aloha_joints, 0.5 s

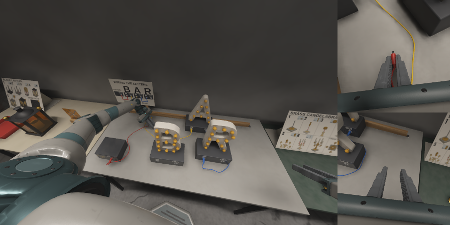R joints -40 76 25 130 -124 42 22, 511 -445 259, 67 22 -71, 33 -94 2, 33. L joints 43 45 -54 61 -80 76 -97, 614 345 36, -6 -60 -80, -99 10 -1, 12. Torso joints 853. Base. Camera 131 29 781, 66 26 -71, 37 -93 0
[0.752, 0.784, -0.935, 1.067, -1.388, 1.318, -1.686, 0.09, -0.701, 1.333, 0.443, 2.268, -2.168, 0.731, 0.377, 0.26, 0.853, 0.000, 0.000, 0.000]

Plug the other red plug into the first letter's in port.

[0.360, 1.162, -0.848, 1.785, -1.472, 0.697, -1.044, 0.00, -0.701, 1.333, 0.443, 2.267, -2.168, 0.730, 0.377, 0.26, 0.853, 0.000, 0.000, 0.000]
